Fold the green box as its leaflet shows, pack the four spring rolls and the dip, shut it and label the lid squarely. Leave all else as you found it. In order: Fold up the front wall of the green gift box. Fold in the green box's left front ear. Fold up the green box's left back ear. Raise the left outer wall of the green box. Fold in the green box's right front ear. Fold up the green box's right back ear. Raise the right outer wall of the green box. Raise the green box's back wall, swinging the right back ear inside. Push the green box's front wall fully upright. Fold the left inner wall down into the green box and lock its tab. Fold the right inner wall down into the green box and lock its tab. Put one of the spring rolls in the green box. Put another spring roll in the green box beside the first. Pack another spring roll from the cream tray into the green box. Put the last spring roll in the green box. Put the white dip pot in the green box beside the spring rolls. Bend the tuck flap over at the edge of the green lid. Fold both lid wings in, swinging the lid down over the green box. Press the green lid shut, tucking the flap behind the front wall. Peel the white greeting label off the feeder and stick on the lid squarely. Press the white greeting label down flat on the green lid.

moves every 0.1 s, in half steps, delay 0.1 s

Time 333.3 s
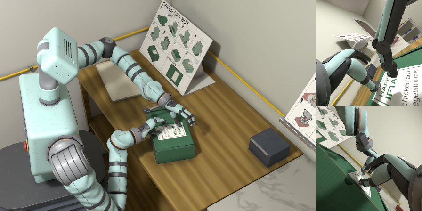C543 R504813554566564540555423533045t513504605i518562605m504562605e460832460 L528809554550577459440564548065t508504600i517426605m504426605e444770635

R512442474498496502500t499494499e527488493 L465448544502498500500t504492504
R522458460497492505500t500507501 L457468558500496502500t505491504
R533472452495490505500t500513503 L456480564500496502500
R538480447495492505500t501509501 L454488566502496502500t502498501
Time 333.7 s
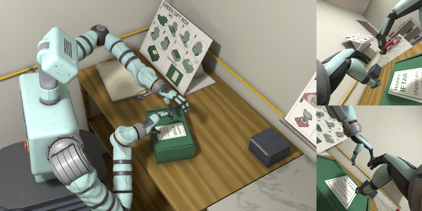C543 R508803546561567541555426538061t513500604i518574605m504574605e466828454 L519801566550577462438563547058t512496604i517426605m504426605e432762643

R540482447497492505500t500504500 L456490568502496502500
R538482447495490505500e540462433 L454490566500496502500
R538482445495490505500e541454428 L454488566500496502500
R538482445495492505500e533450428 L454488566503496504500
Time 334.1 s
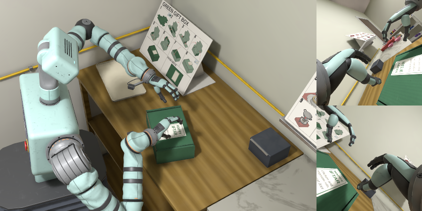C543 R517800535556571543555430545057t513504604i518574605m504574605e474821440 L510799582551578464436562545057t513496605i517426605m504426605e416759649

R538482447495492505500e529444428 L454488566503496504500
R538482447495490505500 L454488566500496502500
R534484450497490507500 L458490564500496502500
R521488468 L474492539
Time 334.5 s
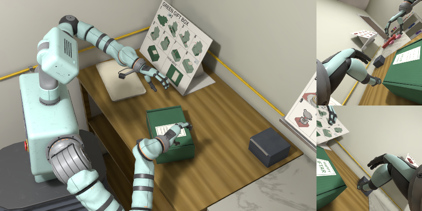C543 R525797524549575545555434551057t513504604i518574605m504574605e479807424 L500797597550580467433560544057t513496605i517426605m504426605e400756652

hold
hold
L500498498
hold
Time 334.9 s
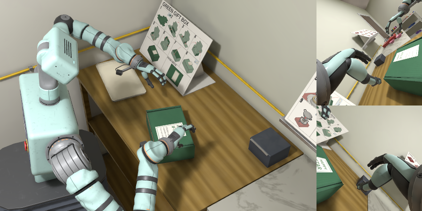C543 R526797522549575545555434551057t513504604i518574605m504574605e479806423 L499797598550580467433560544057t513496605i517426605m504426605e398756652

hold
hold
hold
hold
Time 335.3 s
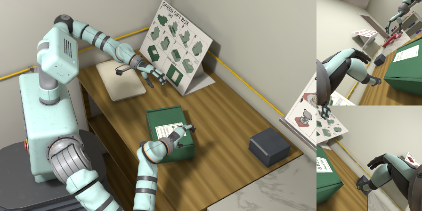C543 R526797522549575545555434551057t513504604i518574605m504574605e479806423 L499796598550580467433560544057t513496605i517426605m504426605e398756652

hold
hold
hold
hold
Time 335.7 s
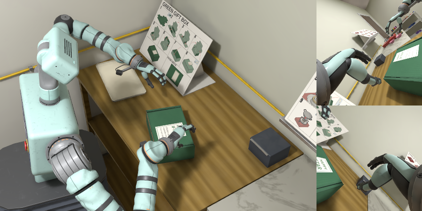C543 R526797522549575545555434551057t513504604i518574605m504574605e479806423 L499797598550580467433560544057t513496605i517426605m504426605e398756652

hold
hold
hold
hold
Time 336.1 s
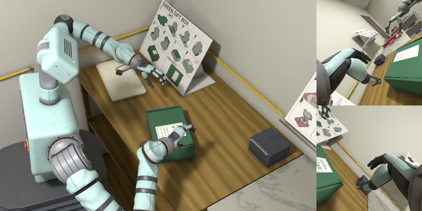C543 R526797522549575545555434551057t513504604i518574605m504574605e479806423 L499797598550580467433560544057t513496605i517426605m504426605e398756652

done
